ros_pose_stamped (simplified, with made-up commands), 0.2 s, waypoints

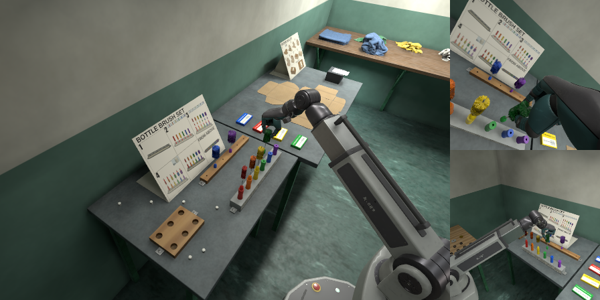R 652 -222 240, 0 -1 -100, 99 -13 0, 6, tips 15 28 122, 16 65 123, 7 33 70, -8 29 64, -17 31 57. Base. Camera 353 583 874, 39 -64 -66, -82 -57 6
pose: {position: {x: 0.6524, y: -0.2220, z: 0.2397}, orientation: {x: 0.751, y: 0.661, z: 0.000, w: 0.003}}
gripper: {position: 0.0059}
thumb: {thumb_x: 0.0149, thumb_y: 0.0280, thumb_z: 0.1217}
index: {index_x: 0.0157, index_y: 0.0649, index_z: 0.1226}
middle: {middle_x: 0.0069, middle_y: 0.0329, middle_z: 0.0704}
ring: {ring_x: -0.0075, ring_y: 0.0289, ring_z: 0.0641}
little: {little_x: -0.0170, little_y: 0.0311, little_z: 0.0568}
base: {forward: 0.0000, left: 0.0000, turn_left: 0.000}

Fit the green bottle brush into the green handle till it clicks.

pose: {position: {x: 0.6501, y: -0.2212, z: 0.2387}, orientation: {x: 0.750, y: 0.661, z: -0.002, w: 0.001}}
gripper: {position: 0.0000}
thumb: {thumb_x: 0.0181, thumb_y: 0.0543, thumb_z: 0.1108}
index: {index_x: 0.0204, index_y: 0.0382, index_z: 0.1138}
middle: {middle_x: 0.0068, middle_y: 0.0325, middle_z: 0.0710}
ring: {ring_x: -0.0078, ring_y: 0.0288, ring_z: 0.0632}
little: {little_x: -0.0164, little_y: 0.0310, little_z: 0.0577}
base: {forward: -0.0001, left: 0.0001, turn_left: 0.000}
